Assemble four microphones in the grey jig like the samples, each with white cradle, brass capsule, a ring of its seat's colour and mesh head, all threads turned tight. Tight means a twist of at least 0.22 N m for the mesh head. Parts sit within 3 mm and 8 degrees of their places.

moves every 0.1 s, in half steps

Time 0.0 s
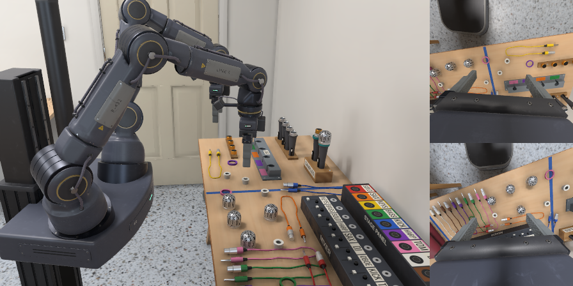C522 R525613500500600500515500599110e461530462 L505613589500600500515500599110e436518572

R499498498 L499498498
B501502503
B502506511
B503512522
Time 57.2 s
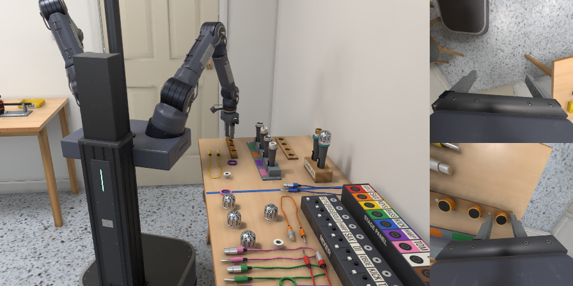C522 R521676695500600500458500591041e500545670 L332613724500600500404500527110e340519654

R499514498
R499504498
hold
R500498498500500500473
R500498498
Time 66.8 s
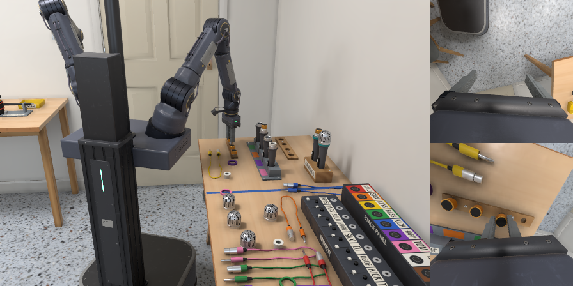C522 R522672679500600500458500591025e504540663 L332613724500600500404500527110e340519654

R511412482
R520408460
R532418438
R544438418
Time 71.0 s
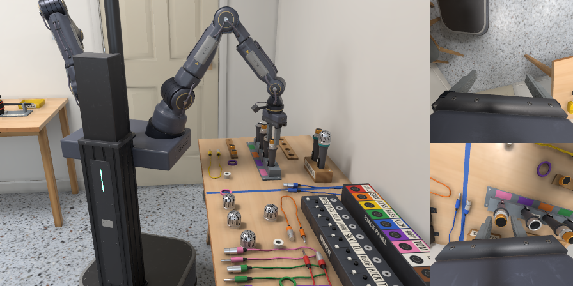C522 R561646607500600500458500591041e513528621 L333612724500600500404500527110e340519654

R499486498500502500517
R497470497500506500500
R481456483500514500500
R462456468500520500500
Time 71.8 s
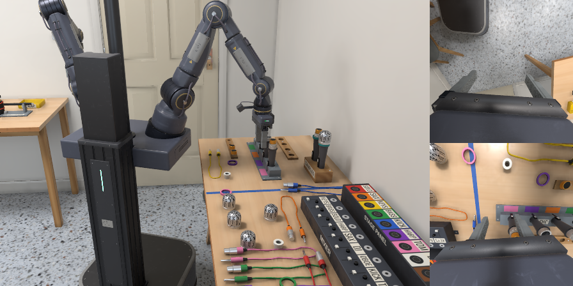C522 R546645594500600500483500598058e504522614 L333612723500600500404500527110e340519654

R427550437500528500500
R429548437500526500500
R429548437500526500500
R428550439500526500500
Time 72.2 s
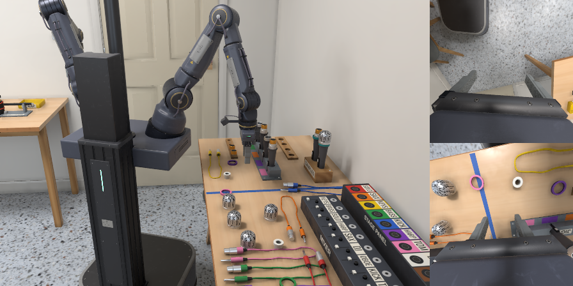C522 R531655581500600500502500600058e511526612 L332612723500600500404500527110e340519654

R426550439500526502500
R428550439500528502500
R434550443500526500500
R439550446500524500500e537546433
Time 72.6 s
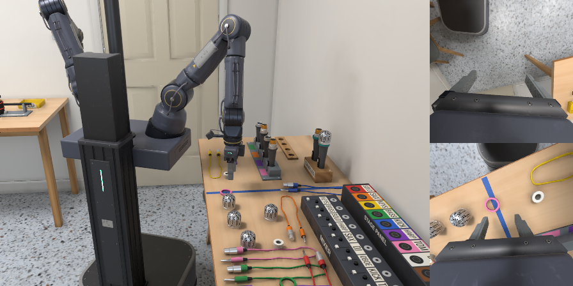C522 R516666569500600500521500598058e520534601 L333612723500600500404500527110e340519654

R458542463500518500500e529542447
R478532480500510500500
R493518494
hold
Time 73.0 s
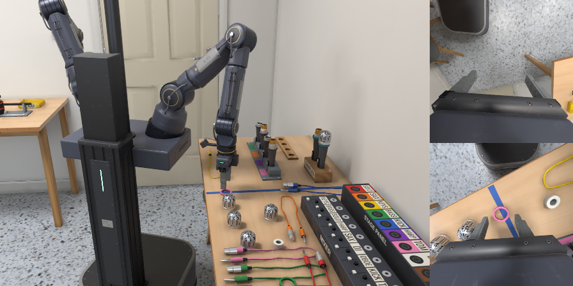C522 R512672565500600500527500596058e524541592 L333612723500600500404500527110e340519654

hold
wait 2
R500508498
R500518498
R500530498
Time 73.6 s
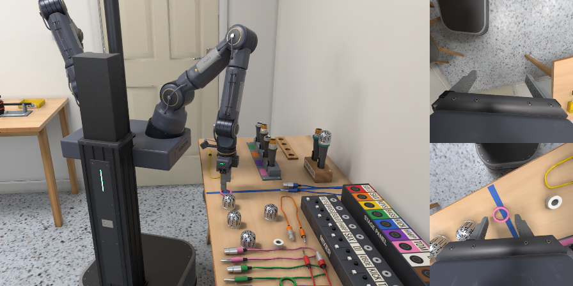C522 R512674565500600500527500596058e525543591 L332612723500600500404500527110e340519654

R500536498
R499534498
R498524500
R500512500
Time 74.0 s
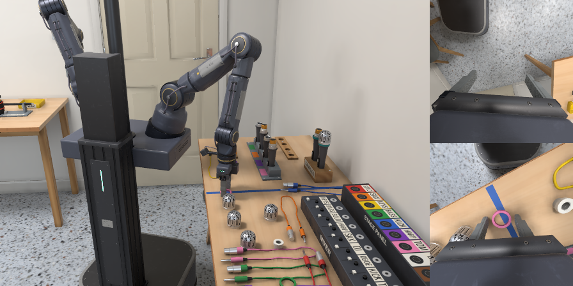C522 R512681565499600500527500596058e528549587 L333612723500600500404500527110e340519654

hold
hold
R498498500498502500473
hold
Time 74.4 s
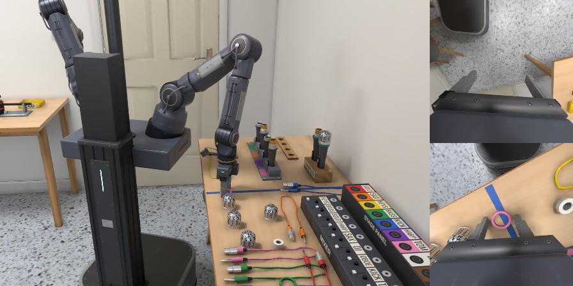C522 R512681565500600500528500596058e529549586 L333612723500600500404500527110e340519654

hold
hold
hold
hold
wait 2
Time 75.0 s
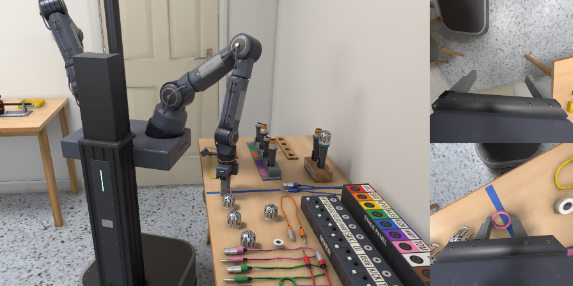C522 R512681565500600499528501596042e529549586 L333612723500600500404500527110e340519654

R502486500
R503468503
R517444514
R532430528
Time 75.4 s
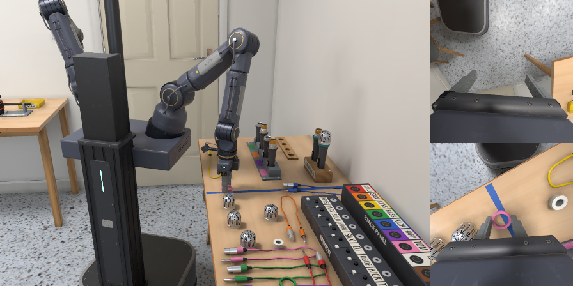C522 R514675566500600500528501596042e526543591 L333612723500600500404500527110e340519654

R549428543
R560434551
R566440557
R568444558
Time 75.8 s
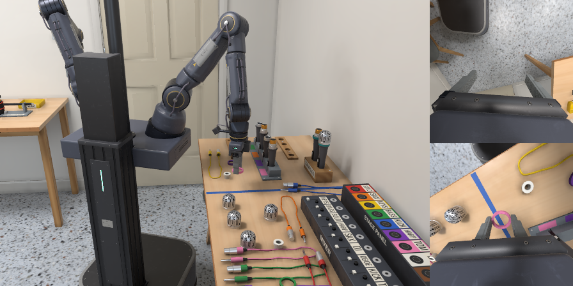C522 R525661576500600499528501596042e517531608 L333612723500600500404500527110e340519654

R570446560
R570448560
R570448560
R572446561
